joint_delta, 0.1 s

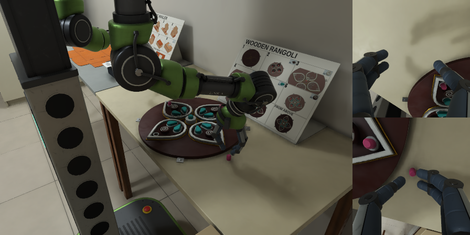R joints 18 -12 87 27 -106 43, 316 -246 51, 0 0 -100, 49 -87 0, 19, tips 0 -19 145, 12 18 147, -12 17 147. L joints 32 -18 97 41 -73 93, 338 301 75, 0 0 -100, 71 -71 0, 80, tips 0 49 145, 12 -48 147, -12 -48 147. Torso joints 808. Base. Camera -180 -726 598, 45 72 -53, 83 -56 -5

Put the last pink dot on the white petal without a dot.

R499507474498517492499t500500500i500500500m500500500 Lt500500501i500500500m500500500 B500500500
